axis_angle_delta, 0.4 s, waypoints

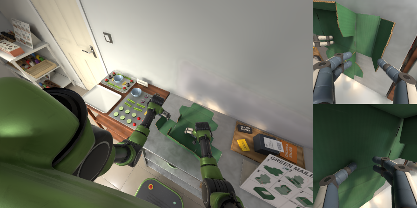R 572 12 892, 17 49 -86, -10 87 48, 36, tips 0 -28 146, 12 26 146, -12 26 146. L 574 237 959, 19 -45 -87, 9 89 -44, 59, tips 0 38 145, 12 -38 146, -12 -38 146. Base. Head 29 53. Camera 94 38 1814, 52 29 -80, 49 -87 0

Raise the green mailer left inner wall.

right position: -0.9 0.0 -1.7; rotation: 0.50 0.87 0.00 1.8; gripper: 5.7; thumb: 0.0 -2.1 0.3; index: 0.0 0.0 0.0; middle: 0.0 0.0 0.0
left position: 0.4 2.2 -1.8; rotation: -0.92 0.36 -0.16 1.3; gripper: 5.1; thumb: 0.0 -0.7 0.0; index: 0.0 0.1 0.0; middle: 0.0 0.1 0.0
base: 0.0 0.0 0.0
